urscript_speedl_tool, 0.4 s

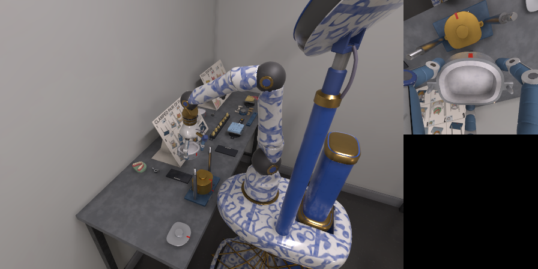R -52 671 827, -2 100 0, -96 -2 -27, 90, tips 0 -53 146, 45 25 146, -47 26 146. Base. Camera 902, 0 58 82, 100 0 0

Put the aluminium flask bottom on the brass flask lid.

speedl(in_tool([0.102, -0.103, -0.052, -0.02, 0.01, -0.70]), a=5)
rq_move(120)
set_thumb([0.000, 0.000, 0.000])
set_index([0.000, 0.000, 0.000])
set_middle([0.000, 0.000, 0.000])
set_base([0.000, 0.000, 0.000])
